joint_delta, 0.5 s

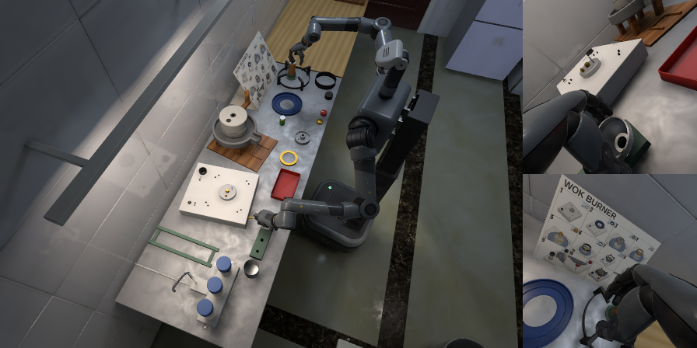R joints 75 84 -73 90 -95 62 -147, 605 -300 1073, -15 1 -99, 98 -10 -16, 35, tips 17 21 123, 26 73 125, 6 73 125, -13 40 67. L joints -37 36 43 110 73 -68 -35, 281 607 889, 0 0 -100, -100 8 0, 80, tips 17 2 123, 28 -95 125, 6 -95 125, -13 -40 66. Torso joints 706. Base. Camera 2 1141 2293, 27 -46 -85, -86 -51 0

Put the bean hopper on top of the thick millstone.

R500500500500500500500501t499500500i500500500r500500499 L499499500501500500500478t500487500i499514500m500512500r500500500 B500500500
